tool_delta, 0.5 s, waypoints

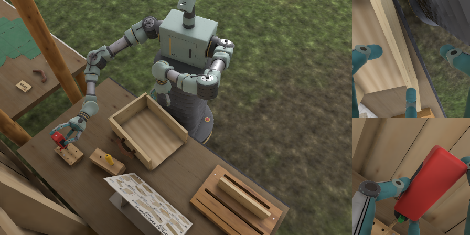R -552 1176 560, -40 -2 -92, -91 -4 40, 83, tips 0 -9 144, 64 44 147, -50 36 151. L -49 1174 844, 4 100 0, 53 -2 85, 90, tips 0 53 146, 46 -27 146, -46 -27 147. Base. Camera 2141, 2 86 52, 100 -2 0

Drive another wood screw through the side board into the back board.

R485496500500500501486t500532474i473472505m522474499 L500500500500501500501t500500500i501500500m500500500 B500500500
